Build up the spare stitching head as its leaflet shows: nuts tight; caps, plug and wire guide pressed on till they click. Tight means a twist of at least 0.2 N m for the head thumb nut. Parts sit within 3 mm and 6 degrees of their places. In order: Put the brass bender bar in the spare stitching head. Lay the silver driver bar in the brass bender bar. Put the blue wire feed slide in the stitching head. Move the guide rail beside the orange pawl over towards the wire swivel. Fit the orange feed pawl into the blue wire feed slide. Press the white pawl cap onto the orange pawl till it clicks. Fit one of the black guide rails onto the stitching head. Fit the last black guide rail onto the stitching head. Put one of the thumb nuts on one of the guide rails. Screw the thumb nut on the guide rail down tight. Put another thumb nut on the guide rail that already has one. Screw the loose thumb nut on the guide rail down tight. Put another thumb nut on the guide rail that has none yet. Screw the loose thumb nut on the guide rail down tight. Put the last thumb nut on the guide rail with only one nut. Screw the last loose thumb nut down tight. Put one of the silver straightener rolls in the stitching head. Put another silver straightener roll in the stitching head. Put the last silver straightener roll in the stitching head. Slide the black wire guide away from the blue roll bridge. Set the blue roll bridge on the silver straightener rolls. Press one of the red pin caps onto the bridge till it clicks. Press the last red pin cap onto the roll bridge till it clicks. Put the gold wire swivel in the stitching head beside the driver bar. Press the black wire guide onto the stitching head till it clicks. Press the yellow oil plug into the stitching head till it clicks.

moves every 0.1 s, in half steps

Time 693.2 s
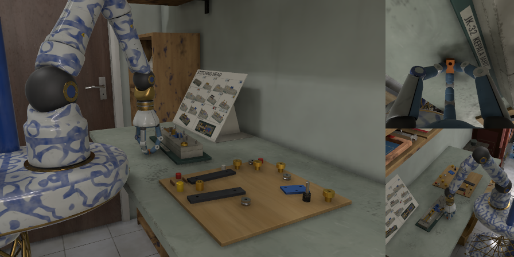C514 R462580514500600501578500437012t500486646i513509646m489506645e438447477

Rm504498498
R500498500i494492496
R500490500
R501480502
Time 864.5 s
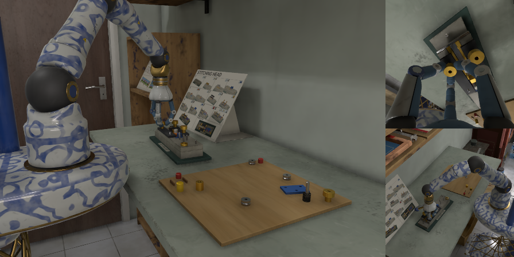C514 R472563549499600501573501432018t500483646i517508646m487510646e436456489

R500500500500552503500e483506510
R500500500500550500500
R500500500500532500500
R502500499
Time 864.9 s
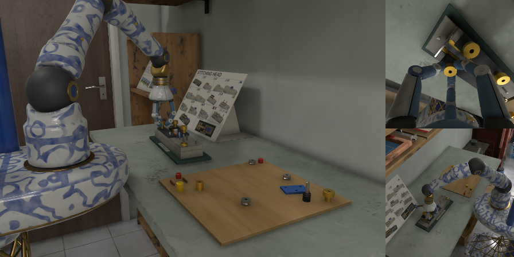C514 R472563549498600501552502414019t500483646i517507646m488511645e433457490

Ri464491477m526473475
hold
R502500499500498500500
R502500499500480500500
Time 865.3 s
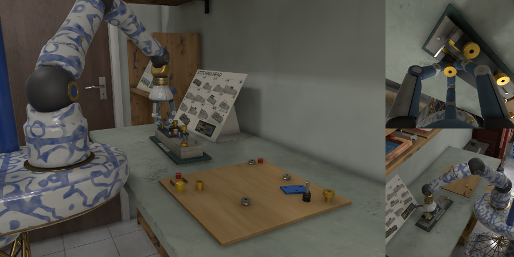C514 R472563549498600501554501416019t500483646i517507646m488511646e433457490

R502500499500462500500t500519489i472490483m523480481
R500500500500456500500t500507497i490497496m508492496
R500500500500460500500t500499500i501499500m501502500
R499500498500472500500t500499500i502499500m501503500
